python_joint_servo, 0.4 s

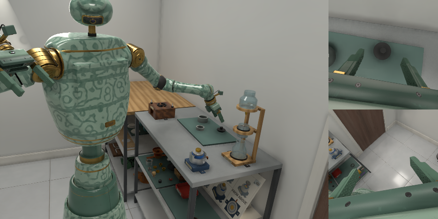R joints -35 62 93 143 -105 106 -26, 277 -377 473, 71 28 -64, 40 -92 4, 110. L joints -9 52 22 84 54 -78 -117, 359 691 104, 30 43 -85, 81 -59 -1, 80. Torso joints 422. Base. Camera 978 -705 673, -57 75 -34, 79 62 5
right.servo_j([-0.613, 1.079, 1.618, 2.497, -1.837, 1.856, -0.447])
right.gripper.move(0.110)
left.servo_j([-0.161, 0.900, 0.376, 1.474, 0.945, -1.360, -2.050])
left.gripper.move(0.080)
torso.move(0.422)
base.move(0.000, 0.000, 0.000)

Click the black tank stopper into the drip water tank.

right.servo_j([-0.613, 1.081, 1.617, 2.498, -1.838, 1.855, -0.445])
left.servo_j([-0.122, 0.899, 0.337, 1.419, 0.936, -1.329, -2.074])
left.gripper.move(0.046)
base.move(0.000, 0.000, -0.001)
